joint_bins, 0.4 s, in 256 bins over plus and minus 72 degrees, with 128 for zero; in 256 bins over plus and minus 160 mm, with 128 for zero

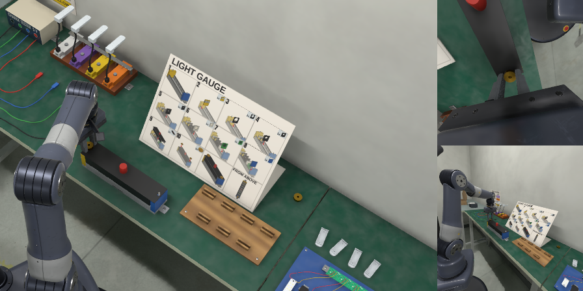R joints -50 17 84 0 79 122, 318 313 85, 0 1 -100, -95 -32 0, 24. Torso joints 309. Base. Camera -32 -671 1536, 38 45 -81, 84 -54 9

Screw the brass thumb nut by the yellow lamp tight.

128 128 128 128 128 200 0 128 128 128 128
